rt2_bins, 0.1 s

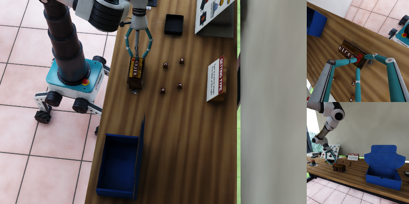R 438 -132 93, 8 -45 -89, -14 88 -46, 36, tips 0 -10 200, 27 16 200, -27 16 200. Base. Camera 761 -1141 1568, -11 47 -87, 97 26 2

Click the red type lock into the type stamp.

0 128 128 126 129 128 130 225 128 130 128 128 128 128 128 128 128 128 128 128
